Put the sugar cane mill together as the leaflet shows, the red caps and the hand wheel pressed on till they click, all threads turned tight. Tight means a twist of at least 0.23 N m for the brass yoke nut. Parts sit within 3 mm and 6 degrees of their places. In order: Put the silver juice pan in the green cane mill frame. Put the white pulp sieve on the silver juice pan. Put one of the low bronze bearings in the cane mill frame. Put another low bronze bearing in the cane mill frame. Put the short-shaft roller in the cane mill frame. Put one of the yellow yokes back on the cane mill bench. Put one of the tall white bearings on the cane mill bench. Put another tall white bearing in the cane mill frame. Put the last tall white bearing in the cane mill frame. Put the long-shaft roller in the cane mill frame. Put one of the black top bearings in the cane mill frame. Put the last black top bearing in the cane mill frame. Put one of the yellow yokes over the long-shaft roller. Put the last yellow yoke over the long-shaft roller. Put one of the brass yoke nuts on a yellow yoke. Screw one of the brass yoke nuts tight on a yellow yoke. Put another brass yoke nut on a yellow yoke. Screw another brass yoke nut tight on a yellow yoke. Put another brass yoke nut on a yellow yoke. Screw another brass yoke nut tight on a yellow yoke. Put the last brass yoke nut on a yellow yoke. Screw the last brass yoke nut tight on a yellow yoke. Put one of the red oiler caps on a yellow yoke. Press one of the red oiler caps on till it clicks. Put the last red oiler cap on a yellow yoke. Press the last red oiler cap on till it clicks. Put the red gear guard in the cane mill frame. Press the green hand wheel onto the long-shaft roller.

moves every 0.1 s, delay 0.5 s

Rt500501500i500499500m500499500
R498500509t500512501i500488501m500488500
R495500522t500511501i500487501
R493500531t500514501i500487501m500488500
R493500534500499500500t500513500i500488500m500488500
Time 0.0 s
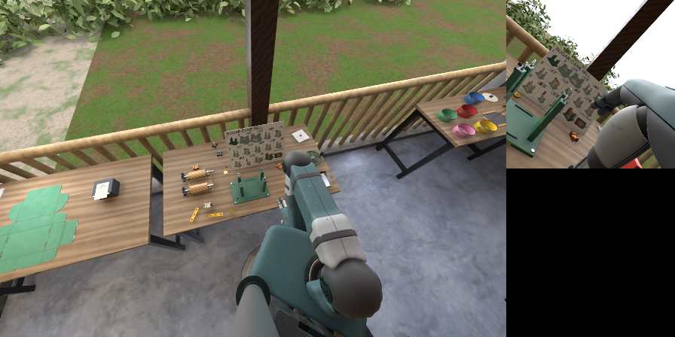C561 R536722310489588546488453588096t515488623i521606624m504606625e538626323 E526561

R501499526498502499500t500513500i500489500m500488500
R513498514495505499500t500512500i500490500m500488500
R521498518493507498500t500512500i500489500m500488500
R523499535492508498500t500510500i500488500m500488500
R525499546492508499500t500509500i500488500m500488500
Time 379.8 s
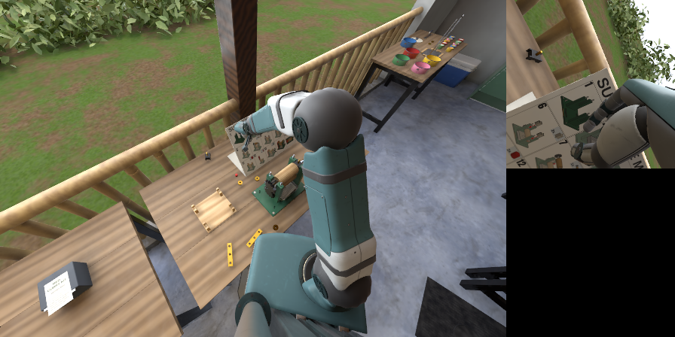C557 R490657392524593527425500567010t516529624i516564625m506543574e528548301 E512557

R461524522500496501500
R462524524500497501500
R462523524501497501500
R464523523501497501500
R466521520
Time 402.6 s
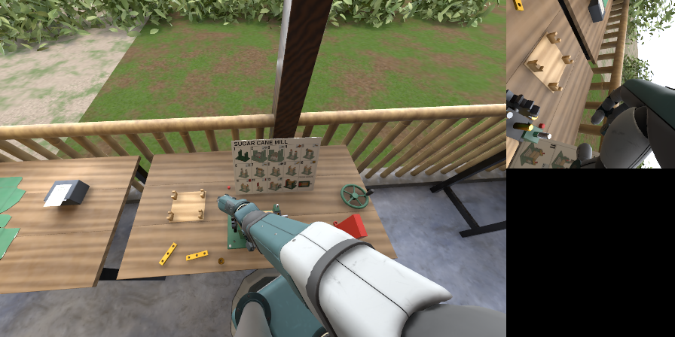C557 R484651310519582555405500532019t517523606i517570607m506544574e533534234 E560557

B431500494
B430501492
B430501491
B430501494
B431500495
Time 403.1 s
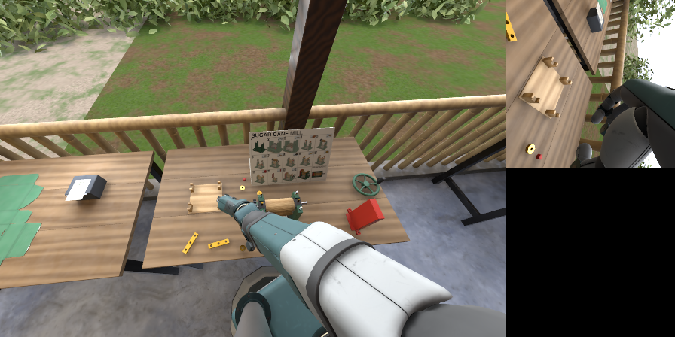C557 R485651310519582555405500532019t517523606i517570607m506543575e534534235 E560557

B434500494
B439501493
B444501493
B450500496
B456500497
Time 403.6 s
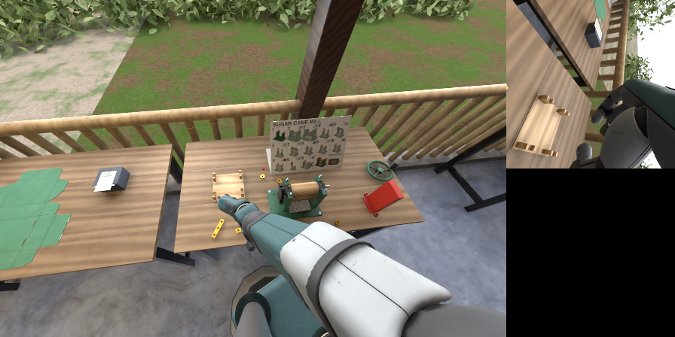C557 R485651310519582555405500532019t517523606i517570607m506543575e534534235 E560557

B464500496
B472500496
B480500498
B489500498
hold
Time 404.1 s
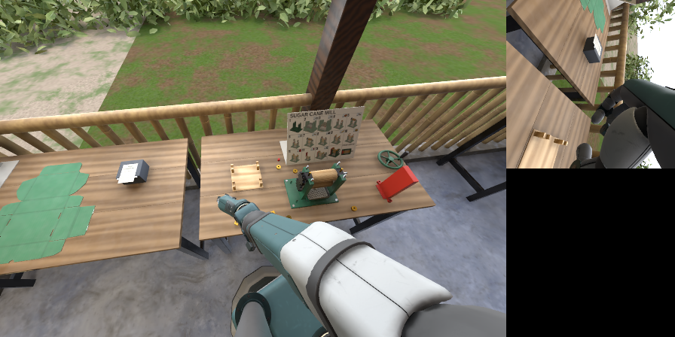C557 R485651311519582555405500532019t517523606i517570607m506543575e534534235 E560557

hold
hold
hold
R503510502500501500500
R507521505500502500500
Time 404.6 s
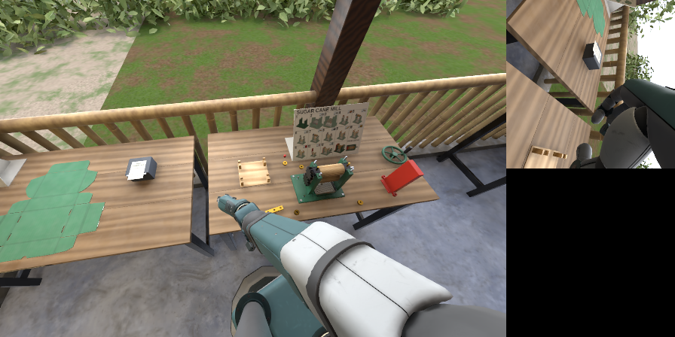C557 R485651311519582555405500532019t517523606i517570607m506543575e532534234 E560557

R510532507500503500500
R512540508500503500500
R514545508500504500500
R515546509501504500500
R515545509501504500500
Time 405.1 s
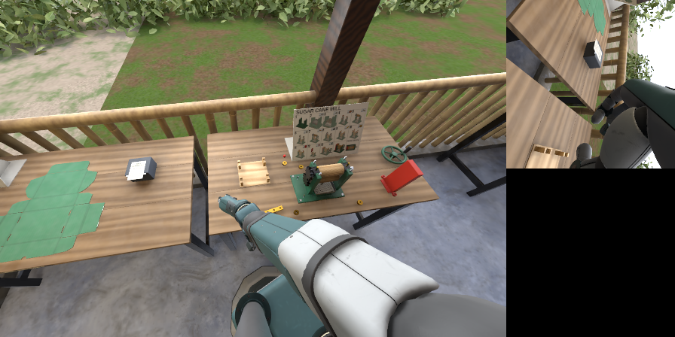C557 R485652311519582555406500533019t517523606i517570607m506543575e531534235 E560557

R515545508500504500500
R515544507500504500500
R514540507500503500500
R511531505500503500500
R508520503
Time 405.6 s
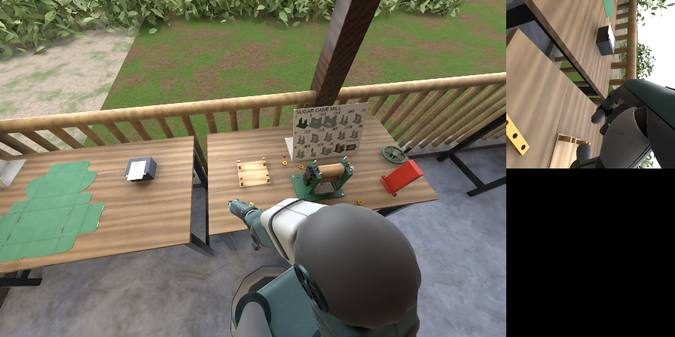C557 R493676315523582553408500539019t517523606i517570607m506543575e522545253 E560557

R504510501
hold
R500500500
R500499500500500500500
hold
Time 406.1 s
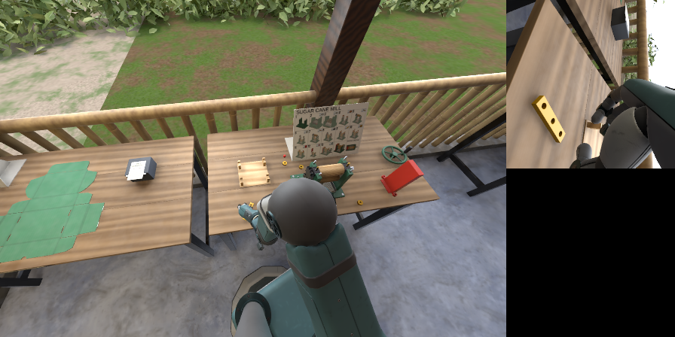C557 R499697319526582551411500545019t517523606i517570607m506543575e518563270 E560557

hold
R497508504501499500500
R493516508502498499500
R490523511503497499500
R488526511503497499500
R490525508502497499500
R494521505501498499500
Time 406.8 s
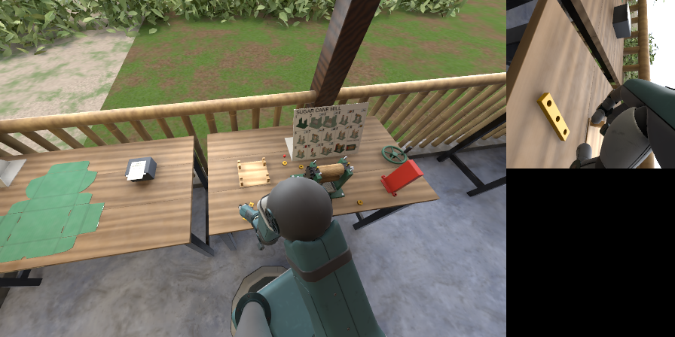C557 R500698319526581552411500545019t517523606i517570607m506543575e518565272 E560557

R497518502501499500500
R499515500
R500509499
hold
hold
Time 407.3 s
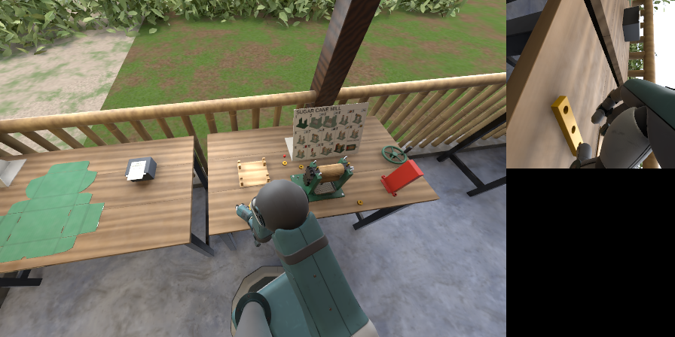C557 R495711325526579556409500541019t517523606i517570607m506543575e513578278 E560557

hold
Rt501505500i501495500
hold
hold
Ri500495500
Rt500502500
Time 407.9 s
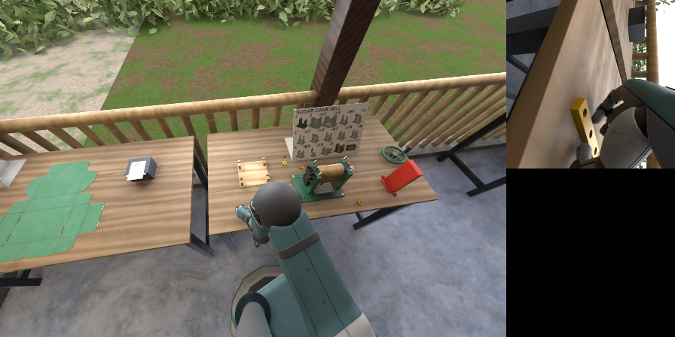C557 R495716325525578557409500541019t517523606i517570607m506543575e512584281 E560557

R500500500t499497500i500495500
Ri500495500
Ri501495500
Rt500501500i500500499
Rt500504499i500499499m500500499
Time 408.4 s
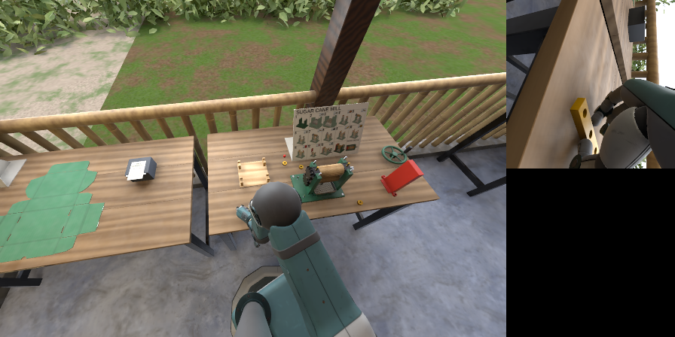C557 R495716325525578557409500541011t518528606i518564607m506543575e512584281 E560557

Rt501508498i501496497m500500497
Rt501509497i501493497
R500494500m500500497
R500485500t501507497i502491496m500500497
R498475499m500500497
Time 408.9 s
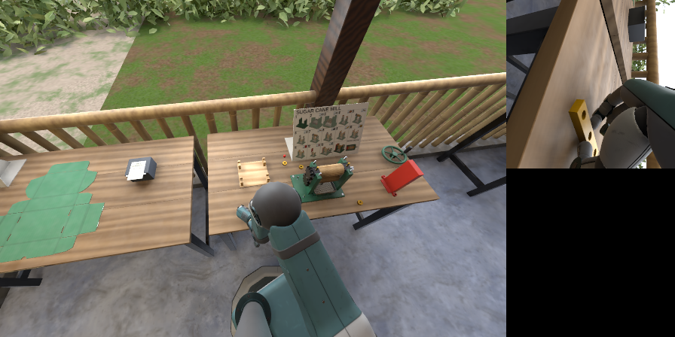C557 R495716325525578557409500541011t517526606i518560607m506543574e512584281 E560557

R496468497500499500500i502490495m500500497
R493461496500498500500
R489457495500497500500t499506496m500500497
R486454493500496500500
R486454492500496500500m500500497
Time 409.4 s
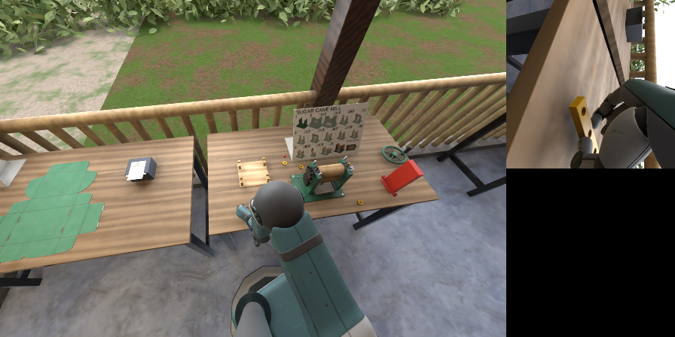C557 R494712325525578557409500540007t518530607i519561608m506543570e512582279 E560557

R486454492500496500500
R486454492500496500500m500501498
R486454492500496500500
R486454491500496500500
R486455491499497500500
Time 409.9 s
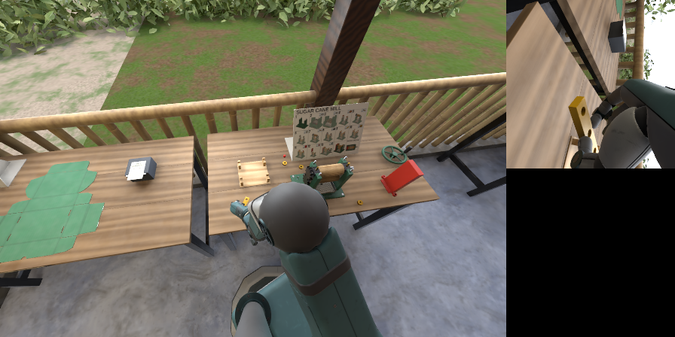C557 R489690322522578558407500536007t518530607i519561608m506544566e515562269 E560557

R487457492499497500500
R489464493500497500500
R492474495
R495485497500499500500
hold
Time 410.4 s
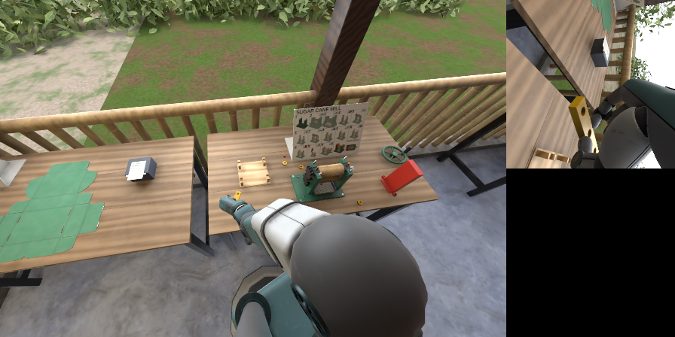C557 R481665318518578560404500529007t518530607i519561608m506544564e521544250 E560557

R499498500
hold
hold
B503500497
B512500492
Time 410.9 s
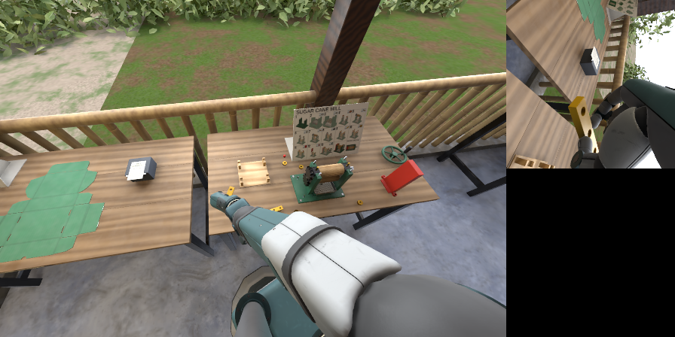C557 R477651315516578560403500525007t518530607i519561608m506544564e527536237 E560557

B525500484
B538499475
R503500501 B549499468
B557498464
B562498461
B563498459
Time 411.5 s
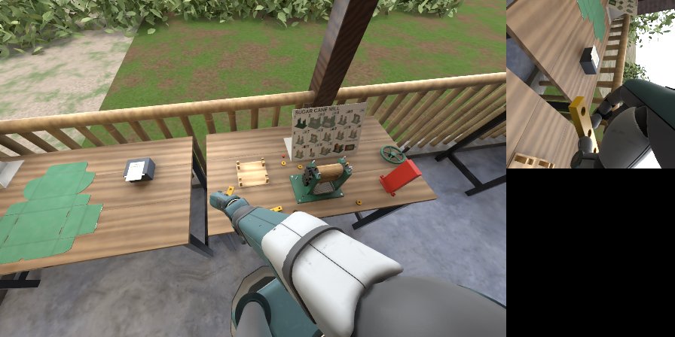C557 R477651315516578560403500525007t518530607i519561608m506544564e528536238 E560557

B562498460
B558498462
B551498467
Rt498506496m500501499 B542499474
B530499482
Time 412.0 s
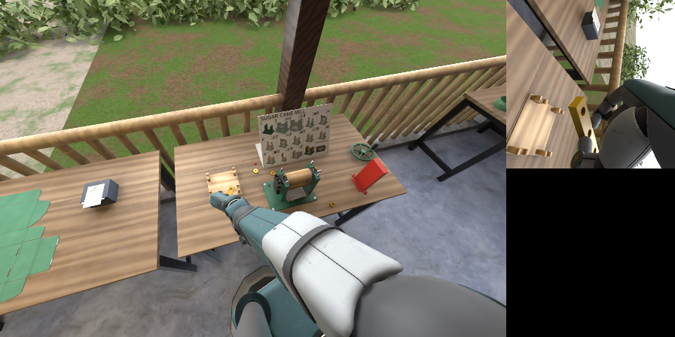C557 R477651315516578560403500526007t518530607i519561608m506544564e528536237 E560557

R498499498 B517499490
B507500499
B507500510
B515500521
B527500532
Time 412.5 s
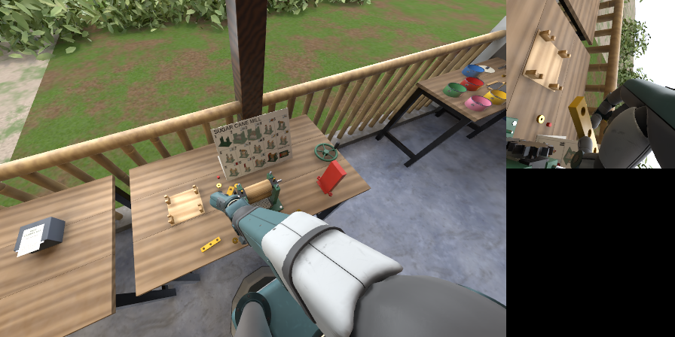C557 R477651315516578560403500525007t518530607i519561608m506545564e527536237 E560557

B536501544
R500500500 B543502554
B550503562
R500500500500500500500 B556503567
R501499500 B561504573
